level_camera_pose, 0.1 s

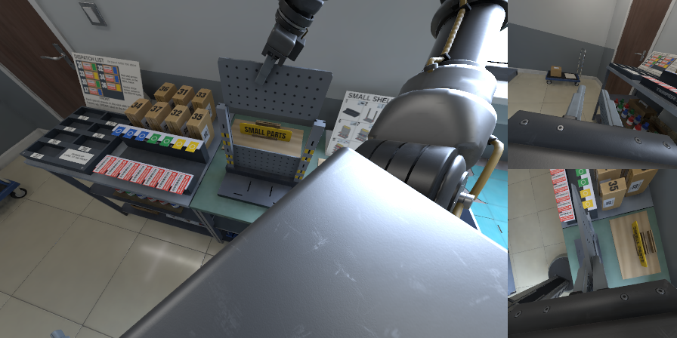R 18 234 432, -41 91 10, 25 0 97, 5. L -501 601 -112, -84 0 54, 54 0 84, 26. Base. Head -41 56. Camera 702, 0 83 56, 100 0 0
R505558358459591510525500597005 L375650222416500554554500584026 B500500500 E500500

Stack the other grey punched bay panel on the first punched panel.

R505561358459591510525500597000
